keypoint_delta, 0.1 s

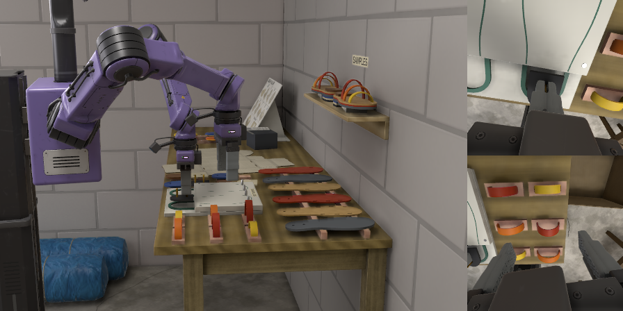R -17 348 1407, 0 100 1, 23 0 -97, 94. L -139 459 1624, 0 100 0, 8 0 -100, 4. Base. Camera 520, 0 21 98, 100 0 0

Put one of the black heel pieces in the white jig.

R500500500 L500504501500500504501500495
